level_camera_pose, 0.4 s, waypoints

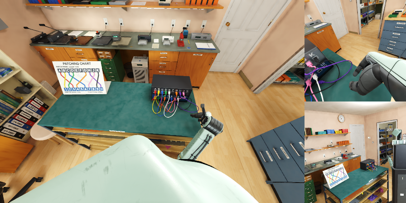R 315 656 386, -39 75 53, 92 27 30, 9, tips 20 36 148, 21 76 150, 8 53 89, -13 49 80. Base. Head 59 52. Camera 1606, 0 79 62, 100 0 0
R579664346461575553592527530009t500500500i500500500m500500500r500500500 B500500500 E500500

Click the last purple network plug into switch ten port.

R579665346467568565592537508009i499500500m500500499
